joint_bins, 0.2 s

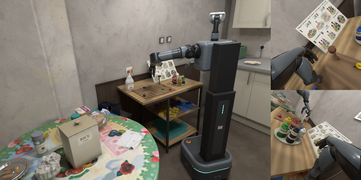R joints 55 26 -22 39 92 -72 -78, 707 -161 135, 7 28 -96, 26 92 29, 96, tips 17 -13 122, 29 106 123, 6 107 125, -18 107 121. L joints 16 84 -39 110 50 -38 41, 565 393 156, 1 0 -100, -100 7 -1, 53, tips 17 -12 124, 27 -81 125, 6 -82 125, -13 -40 66. Torso joints 744. Base. Camera -1325 985 762, 91 -18 -37, -21 -98 -5

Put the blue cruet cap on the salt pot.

128 128 128 128 128 128 128 254 128 128 128 128 128 128 128 128 128 128 128 128 120 137 133 116 137 137 130 141 128 128 128 128 128 128 128 128 128 128 128 128 128 128 128 128
